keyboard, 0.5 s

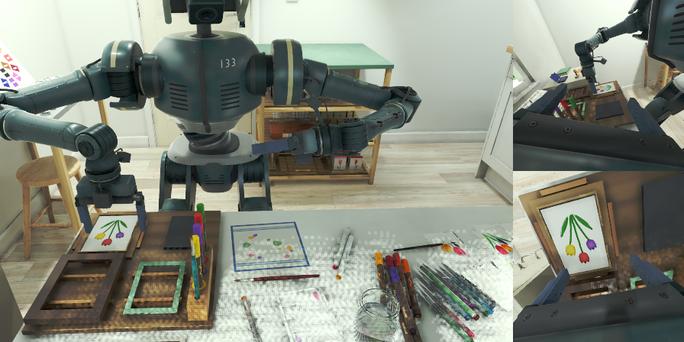R -318 525 709, 0 100 1, 100 0 4, 110. L 5 365 771, -99 15 -4, 3 45 89, 110. Base. Camera 601, 0 48 88, 100 0 0

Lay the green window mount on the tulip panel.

R> d66 r14 s86
